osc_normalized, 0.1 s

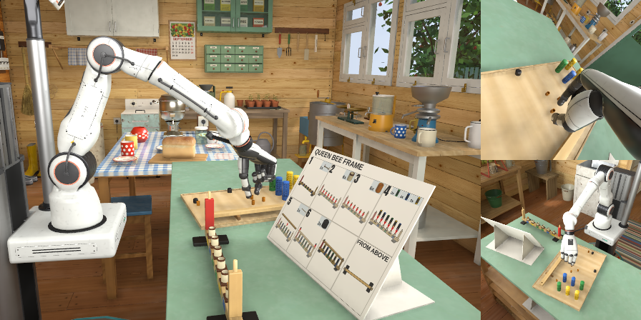R 638 76 60, 0 -1 -100, 76 65 0, 10, tips 22 44 177, 22 89 178, 9 61 105, -14 57 93, -30 56 84. Base. Camera 386 -1229 486, 15 96 -23, 99 -15 1

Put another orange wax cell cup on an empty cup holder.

[0.004, 0.011, -0.044, 0.000, 0.000, 0.000, 0.85, 0.000, 0.000, 0.000, 0.000, 0.000, 0.000, 0.000, 0.000, 0.000, 0.000, 0.000, 0.000, 0.000, 0.000, 0.000, 0.000, 0.000, 0.000]
